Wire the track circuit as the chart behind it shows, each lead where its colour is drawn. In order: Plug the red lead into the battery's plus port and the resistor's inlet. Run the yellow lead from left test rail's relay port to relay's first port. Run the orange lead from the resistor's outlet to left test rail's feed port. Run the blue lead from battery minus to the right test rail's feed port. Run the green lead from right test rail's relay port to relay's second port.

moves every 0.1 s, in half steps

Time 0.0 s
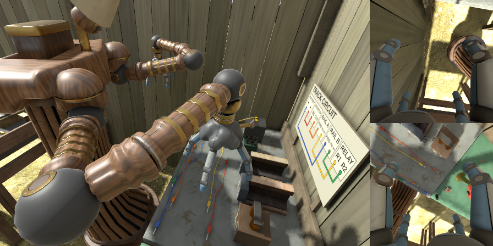C534 R533618355502600501452502412195t500390679i609500679m500609679r391500679e455571286 L460632584504600503558500419195t500610679i610500679m500390679r390500679e516569498

R498498502 L498500502t500499500i497500500m500503500r503500500
Lt500495501i492500502m500508502r508500502
R496498502 Lt500475508i484500505m500516505r516500505
Lt500475507i484500504m500516504r516500504
Lt500474506i483500504m500517504r517500504
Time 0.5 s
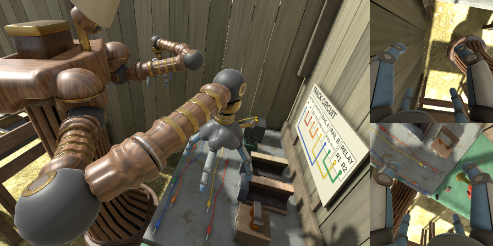C534 R533618354502600501452502412195t500390679i609500679m500609679r391500679e455571286 L460632584504600503558500419160t500586686i594500683m500406683r406500683e516569498

Lt500470502i483500503m500517503r517500503
Lt500467498i483500502m500517502r517500502
Lt500467495i483500501m500517501r517500501
Lt500468491i483500500m500517500r517500500
Lt500470489i483500500m500517500r517500500
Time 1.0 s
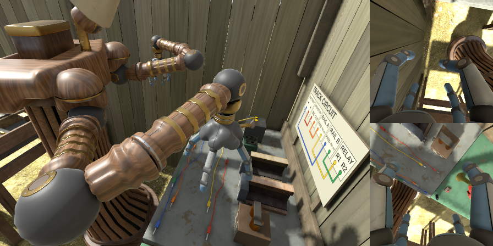C534 R533618354502600501452502412195t500390679i609500679m500609679r391500679e455571286 L460632584504600503558500419084t500536680i568500685m500432685r432500685e516569498

Lt500471486i484500499m500516499r516500499
Lt500476487i484500498m500516498r516500498
Lt500480489i485500498m500516497r515500498
Lt500483491i487500499m500516497r513500499
Lt500484490i489500499m500516496r511500499
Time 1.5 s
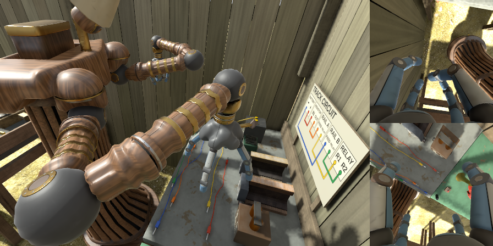C534 R533618354502600501452502412195t500390679i609500679m500609679r391500679e455571286 L460632584504600503558500419023t500499662i546500684m500456682r454500684e516569498

L496500502t500483485i489500499m500515496r511500499
L494500504t500482480i489500498m500515495r511500498
Lt500484481i489500498m500515494r511500498
Lt500485480i489500497m500514493r511500497
Lt500487481i489500497m500514493r511500497
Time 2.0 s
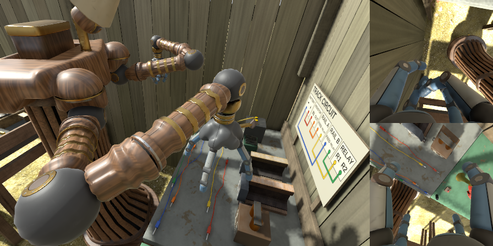C534 R533618355502600501452502412195t500390679i609500679m500609679r391500679e455571286 L459632584504600503558500419000t500473633i529500681m500479674r471500681e516569498

Lt500491485i491500498m500514492r509500498
Rt500499498i499500499m500499499r501500499 Lm500513492
Rt500516505i484500505m500484505r516500505 Lm500513491
Rt500525508i484500505m500484505r516500505 Lm500512490
Rt500525507i484500504m500484504r516500504 Lm500512490
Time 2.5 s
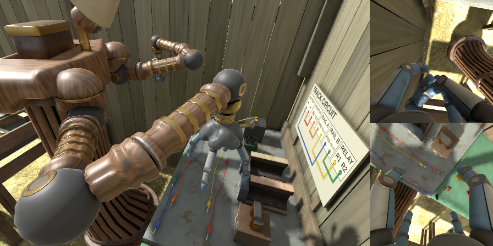C534 R533618354502600501452502412168t500409685i596500683m500596683r404500683e455571286 L459632584504600503558500419000t500466621i522500679m500497661r478500679e516569498

Rt500526504i483500503m500483503r517500503 Lt500500499m500511490
Rt500532500i483500503m500483503r517500503 Lm500511490
Rt500533497i483500502m500483502r517500502 Lm500510490
Rt500533494i483500501m500483501r517500501 Lt500499501m500510489
Rt500531490i483500500m500483500r517500500 Lt500499502m500510489
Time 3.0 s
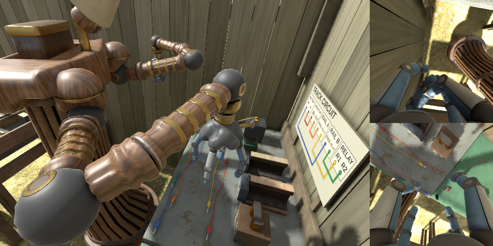C534 R533618354502600501452502412094t500458683i571500686m500571686r429500686e455571286 L459632584504600503558500419000t500467619i522500679m500503653r478500679e516569498

Rt500530487i483500499m500483499r517500499 Lm500510489
Rt500527487i484500499m500484499r516500499 Lt500499503m500509489
Rt500521489i484500498m500484498r516500498 Lm500509489
Rt500518491i485500498m500484497r515500498 Lt500499501m500509489
Rt500516491i486500498m500484497r514500498 Lm500509489
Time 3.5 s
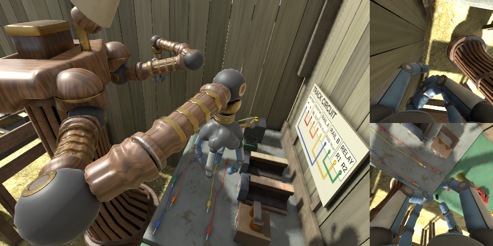C534 R533618354502600501452502412030t500496665i547500684m500546683r453500684e455571286 L459632584504600503558500419000t500467618i522500679m500505647r478500679e516569498

Rt500516490i488500498m500484496r512500498 Lm500509489
R496496504t500517483i488500498m500485495r512500498 Lm500508489
R494496504t500518482i489500498m500485495r511500498 Lt500499504m500508489
Rt500516483i489500498m500485494r511500498 Lm500508489
Rt500515481i489500497m500486493r511500497 Lm500508489
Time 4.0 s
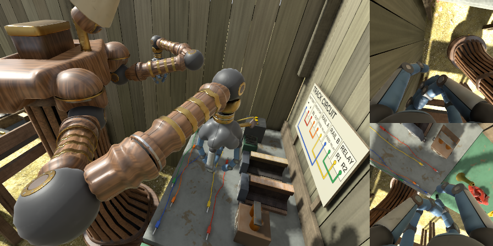C534 R532617355502600501452502412000t500524641i530500681m500523676r470500681e455571286 L459632584504600503558500419000t500466617i522500679m500507643r478500679e516569498

Rt500512483i491500498m500486493r509500498 Lm500508489
Rt500508486m500486492 Lm500508489
R498496504t500504491i497500499m500487491r503500499 L498498502t500500504m500508489
R498488504t500501494m500487491e506492502 L496490502t500500504e500494496
R498478502t500501496m500488490e506480502 L496480502e500482496
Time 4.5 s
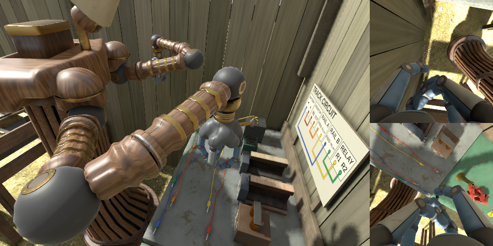C534 R533616355502600501452502412000t500533622i522500679m500505665r478500679e455570287 L459630584504600503558500419000t500466616i522500679m500506642r478500679e516568498

R496468502m500488490e504470502 L496470504m500508489e502472496
R496458502t500501499m500489490e506464502 L498462502t500500505m500508489e500466496
R496450502t500501501m500489490e506458502 L498454502m500507489e500460496
R498444502t500501501m500489489e506452504 L498446502t500500506m500507489e500456496
R498446502m500490489e506452504 L498450502e500456496
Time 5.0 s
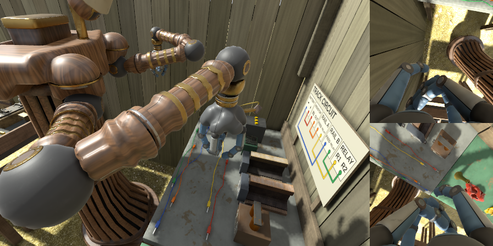C534 R533603355502600501452502412000t500534620i522500679m500499656r478500679e455559287 L459618584504600503558500419000t500465616i522500679m500506640r478500679e516557498

R498454502m500490489e506456502 L498458502e500460496
R498456502m500490489e506456502 L496458502t500501504m500507490e500460496
R496454502t500501500m500490489e506456502 L496456502e500460496
R496454502m500491489e506458502 L498456502e500460496
R496456502m500491489e506458502 L498458502m500507490e500462496
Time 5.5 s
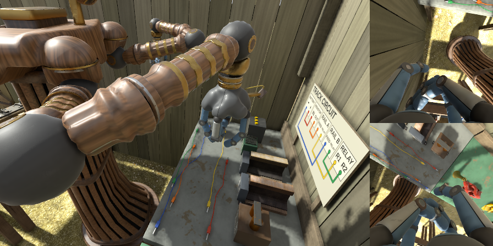C534 R532591355502600501452502412000t500533619i522500679m500496649r478500679e455546287 L459605584504600503558500419000t500466615i522500679m500507639r478500679e515544498

R498456504m500491489e506458502 L496458502t500500506e500462496
R498456504t500501503m500491489e506458502 L496458504e500462496
R496456502m500492489e506460502 L498458504e500462496
R496456502t500501504m500492489e506460502 L498460502e500462496
R496454502m500492489e506458502 L496458502e500462494
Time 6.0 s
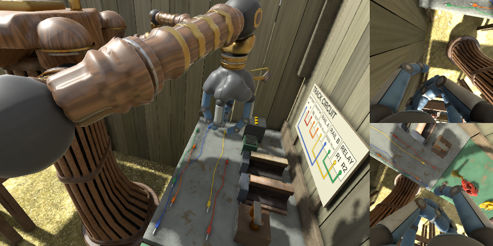C534 R532579355502600501452502412000t500534617i522500679m500494644r478500679e455534287 L459594584504600503558500419000t500465616i522500679m500506640r478500679e515532498

R498458502m500492488e506460502 L496460502t500501505e500464496
R498460502t500500503m500492489e506462502 L498460502t500501504m500507490e502464496
R496456504t500500503m500492489e506460502 L498458502e500462496
R496456504m500492489e506460502 L498458502t500501505e500462496
R496460502t500500504m500492489e506460502 L496462504t500500506m500507490e502464496
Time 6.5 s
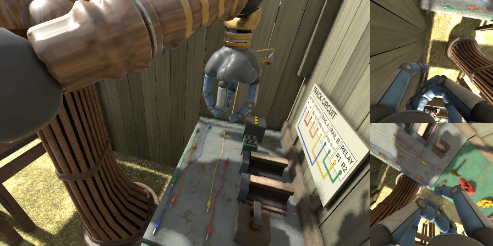C534 R533568355502600501452502412000t500534616i522500679m500494642r478500679e455523287 L459582584504600503558500419000t500466615i522500679m500507639r478500679e515521498

R498466502t500500505m500492489e506464500 L496470502e502466496
R498476502m500492488e506476502 L496480502e502478494
R496488502 L496490502
hold
Lt500501505
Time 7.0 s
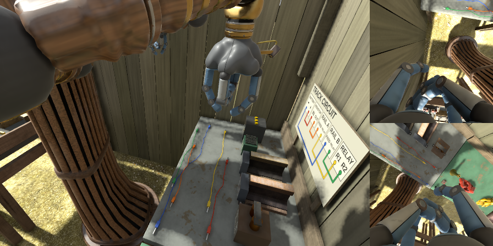C534 R533564355502600501452502412000t500534616i522500679m500494640r478500679e455517286 L459579584504600503558500419000t500465616i522500679m500506640r478500679e516515498

Rt500500504 L498498504t500501504
Rm500493490
Lt500501505
L504506496500504500500t500500506
Rt500500505 L520518484502510502500m500507490
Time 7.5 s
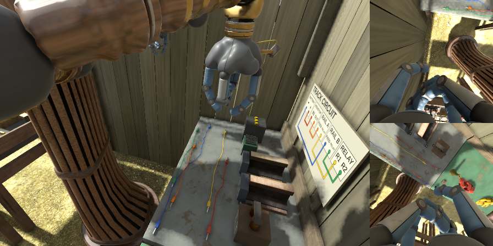C534 R532564355502600501452502412000t500535616i522500679m500494639r478500679e455517286 L461580583504600503556500417000t500465615i522500679m500507639r478500679e516515497

R498498502t500500506 L537534469504518504500
L553548457506526504500
L559554451508530504500
L561556449508532504500t500501505e473558379
Rt500499504m500493490 L561556451508532504500t500501504e463554385
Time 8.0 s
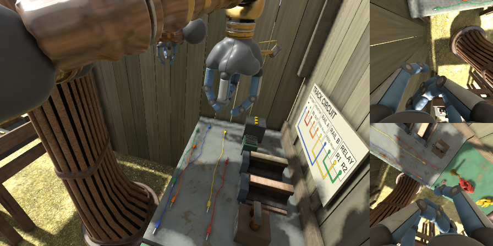C534 R533564354502600501452502412000t500535616i522500679m500494639r478500679e455517286 L477594570500600509532509406000t500465615i522500679m500507640r478500679e512530470

L559556453508532502500
L559556453508532502500t500501505
L561556453508530502500t500500506
Rt500500506 L563556453508530500500
L563556451508532498500
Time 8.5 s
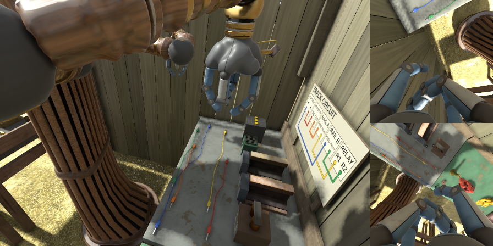C534 R533564355502600501452502412000t500535616i522500679m500494639r478500679e455517287 L495610556502599517503517401000t500465615i522500679m500507639r478500679e499547444

L561556451508532500500m500507490e438546427
L559556453508532500500e438544435
L561558453508532498500t500501505e439546443
Rt500499504 L561558453506532498500t500501504
L559556453506532498500
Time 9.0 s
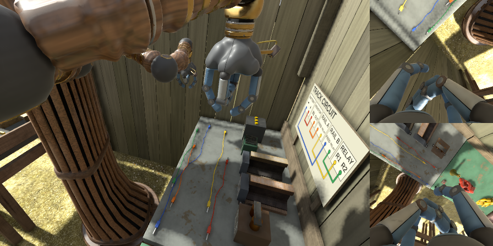C534 R532564355502600501452502412000t500535616i522500679m500494640r478500679e455517287 L512626542507597523473524407000t500466615i522500679m500507640r478500679e482560427

L561556453508532496500t500501505
Rt500499505 L561556453508532496500t500500506
Rt500500506 L559556453506532496500t500500507
Rm500493490 L559558453506532494500
L561558453506532494500e460540487
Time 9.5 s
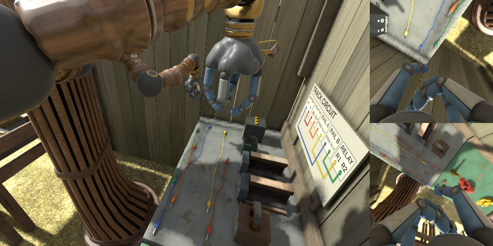C534 R533564355502600501452502412000t500535615i522500679m500494639r478500679e455517287 L530643528518595526447532421000t500465615i522500679m500507639r478500679e468574419

L561556455506532494500
L561556455506532494500t500501505
Rt500499504m500493490 L559558455504532494500t500501504
Rm500493490 L561556455504532494500
L557552459504532492500t500501505
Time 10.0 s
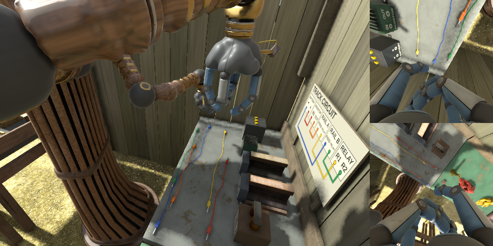C534 R533564355502600501452502412000t500535615i522500679m500494640r478500679e455516287 L548659514529592524428538442000t500466615i522500679m500507639r478500679e459586419

Rt500499505 L549548465504530492500t500500506e484538510
Rt500500506m500493490 L537536473502526494500t500500507
L524522481502520494500
L512510494
L504502500500504498500
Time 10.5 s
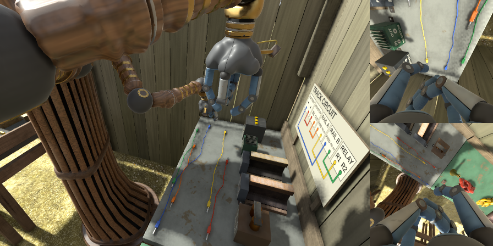C534 R533564355502600501452502412000t500535615i522500679m500494639r478500679e455517287 L556666508537591521420542457000t500465615i522500679m500507640r478500679e456594421

Lt500501505
Rt500499504
Rm500493490
hold
Rt500499505
Rt500500506m500493490 L498496502t500500507
hold
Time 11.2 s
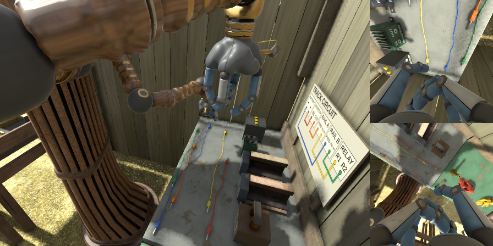C534 R533564355502600501452502412000t500535615i522500679m500493639r478500679e455517287 L556666508537591520420542457000t500465615i522500679m500507639r478500679e456594422

hold
hold
Lt500501505m500507490e496516508
Rt500499505 Le484542518
Rt500499504 Le477560527
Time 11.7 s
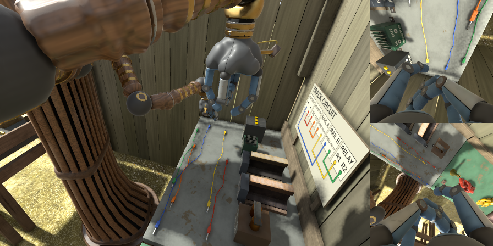C534 R533564355502600501452502412000t500535615i522500679m500494640r478500679e455517287 L556666508537591520420542457000t500465615i522500679m500507639r478500679e454598423

Le475564533
Rt500499505 Lt500501506e477562537
Rt500500506 Lt500500507m500507490e477560539
Rt500500507 L498500502e479558543
Rm500493490 Le481556544
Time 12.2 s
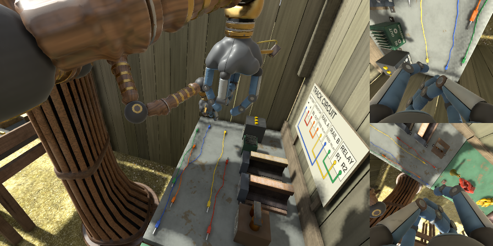C534 R533564355502600501452502412000t500535615i522500679m500493639r478500679e455517287 L556666508537591521420542457000t500465615i522500679m500507639r478500679e447615433

Le483552546
Lt500501505e483550548
Rt500499505m500493490 Lm500507490e485548552
Rt500499504 Le487546552
Le489542554
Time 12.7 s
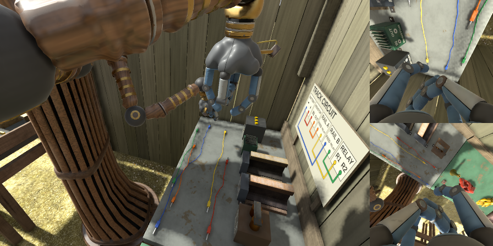C534 R533564355502600501452502412000t500535615i522500679m500493640r478500679e455517287 L556666508537591521420542457000t500465615i522500679m500507639r478500679e441629447

Rt500499505 Lt500501506m500507490e491538554
Rt500499506m500493490 L498500502t500501507e491536554
Rt500500507 Lm500507490e493532554
Rm500493490 Le495528554
L498498502e497526552
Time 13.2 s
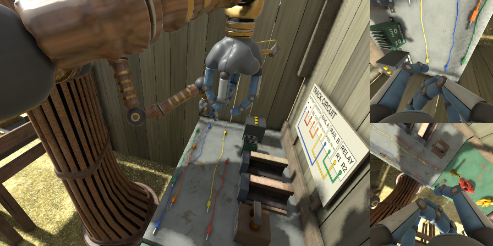C534 R533564355502600501452502412000t500535615i522500679m500493639r478500679e455517287 L556666508537591521420542457000t500465615i522500679m500507640r478500679e438639462

Lt500501505e497524550
Rt500499505m500493490 Le499520548
Rt500499504 Le499516546
Le499514544
Rt500499505 Lt500500506e501512540
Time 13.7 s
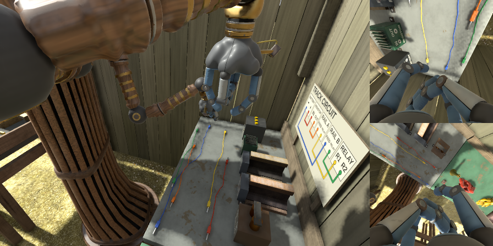C534 R533564355502600501452502412000t500535615i522500679m500493639r478500679e455517287 L556666508537591521420542457000t500466615i522500679m500507639r478500679e437645476

Rt500499506m500493490 Lt500500507e503510536
Rt500500507 Le503510534
Rm500493490 Le503506528
L498500502
Lt500501505
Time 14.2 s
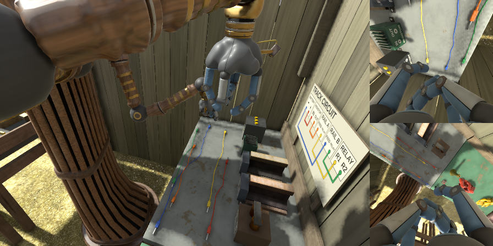C534 R533564355502600501452502412000t500535616i522500679m500493640r478500679e455517287 L557666508537591521420542457000t500465615i522500679m500507640r478500679e437647484

Rt500499505
Rt500499504
hold
Rt500499505 Lt500501506
Rt500500506 Lt500500507
R496500506t500500507
R496502508502500500500 Lm500507490
R496504508504502500500
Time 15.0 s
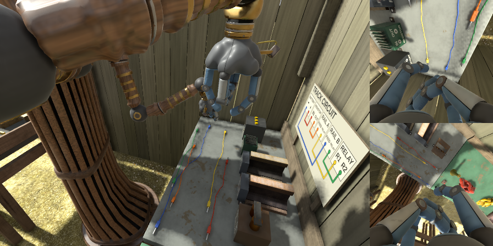C534 R532564355502600501452502412000t500535615i522500679m500493639r478500679e455517287 L557666508537591520420542457000t500465615i522500679m500507639r478500679e437647484

R496506510506502502500 Lt500501505m500507490
R496508514506502502500t500499505
R498510516508504502500t500499504
R496510520508504502500e506512500
R497512522510504502500t500499505e502512498 Lt500501506
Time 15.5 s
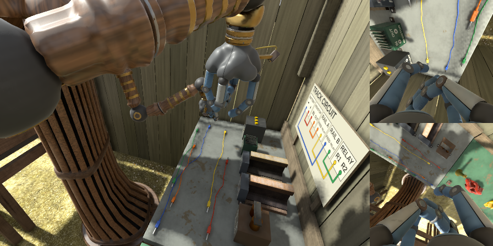C534 R532567359500600508449507414000t500535615i522500679m500493639r478500679e456520286 L557666508537591520420542457000t500465615i522500679m500507639r478500679e437647484

R495514524512504502500t500500506e502516498 Lt500500507m500507490
R495516524514504504500t500500507 Lm500507490
R495518528514506504500
R495518530514508504500m500493490e506528498 Lt500501507
R495518532516508506500e504524498 Lt500501505
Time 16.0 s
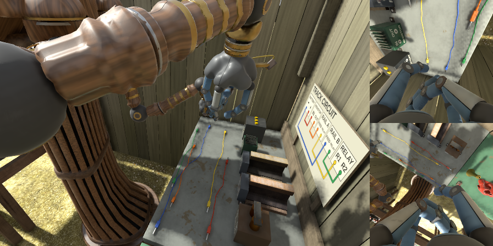C534 R532572366498598520444516419000t500535615i522500679m500493640r478500679e456526285 L557666508537591520420542457000t500465615i522500679m500507640r478500679e437648484

R495518534518508508500t500499505e502528496
R493518536520508508500t500499504e502534496
R491520538520508508500e504536498
R491520538520510510500t500499505e504538498 Lt500501506
R491520540522510511500t500500506e506540500 Lt500500507
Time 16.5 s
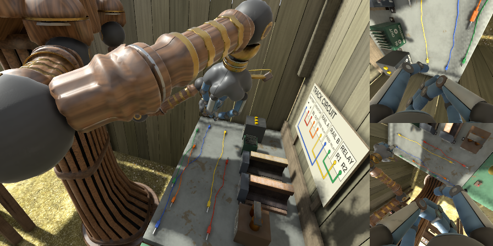C534 R530578376493592538436525427000t500534615i522500679m500493639r478500679e457534284 L557666508537591520420542457000t500465615i522500679m500507639r478500679e437648484

R491520540522510511500t500500507e504540500
R489518540522510513500e504546500 Lm500507490
R487518538524512515500e500546500 Lt500501507
R487518538524512517500e496546498 Lt500501505m500507490
R487516538524512519500t500499505e500550502
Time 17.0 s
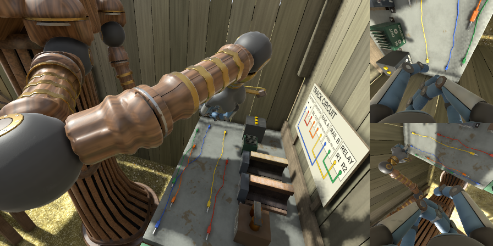C534 R528583387485580559425530441000t500535615i522500679m500493640r478500679e456545284 L557666508537591520420542457000t500465615i522500679m500507640r478500679e437648484

R487516538526510519500e498550502
R487518536527510521500e498552504
R485518534525512523500e494558504 Lt500501506
R487514534527512525500t500499506e494558506 Lt500500507m500507490
R487516532527510525500t500500507e496554508 Lm500507490
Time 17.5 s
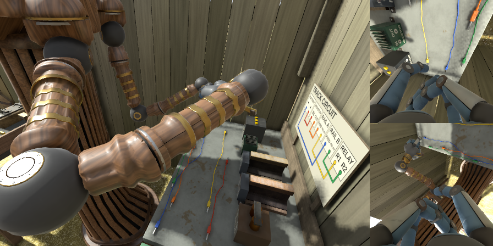C534 R525587398477558578413524457000t500535615i522500679m500493639r478500679e455559285 L557666508537591520420542457000t500465615i522500679m500507639r478500679e437648484

R487514530527510525500e494558510
R489512530529510527500e490560510 Lt500501507
R491512528529510527500e492562514 Lt500501505
R493510526529508527500t500499505e490560514
R495508526529508527500e490560516
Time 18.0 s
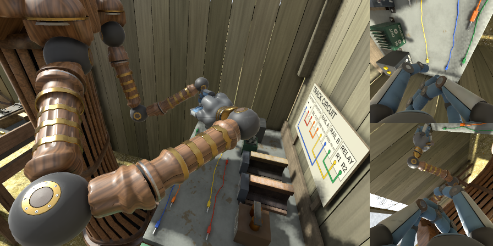C534 R522590406473529592405510469000t500535615i522500679m500493640r478500679e452575287 L557666508537591520420542457000t500465615i522500679m500507639r478500679e437648484

R499504524531508525500e492560520
R501502522531508523500e491562522 Lt500501506
R503500522531506521500t500499506e491562524 Lt500500507
R506496520532506519500t500500507e493562528
R508494518532508517500e491562530 Lm500507490
